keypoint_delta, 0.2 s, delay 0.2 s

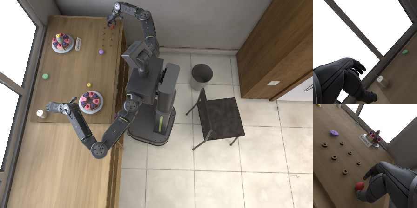R -345 1587 1276, 2 100 -7, -97 0 -23, 19, tips 12 17 104, 13 62 105, 5 37 62, -8 34 55, -18 33 50. L -612 1362 454, -36 93 9, 90 37 -22, 60, tips 13 -3 105, 17 -76 105, 4 -75 105, -10 -76 102, -23 -77 91. Base. Camera 2434, 2 94 33, 100 -2 0

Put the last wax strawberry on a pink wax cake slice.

R501511499486500499514500506t500511500i500489500 L500500500
